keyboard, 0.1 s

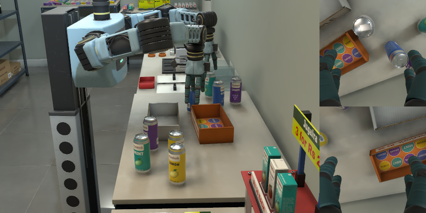R 115 499 1396, 0 100 0, 25 0 97, 112, tips 19 -66 131, 19 66 131, -19 66 131, -19 -66 131. L 187 497 1691, 0 100 0, 47 0 88, 112, tips 19 66 131, 19 -66 131, -19 -66 131, -19 66 131. Base. Camera 699, -1 36 93, 100 3 0

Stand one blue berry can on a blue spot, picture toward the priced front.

R> w1 L> w1 B -9 26 -2.6
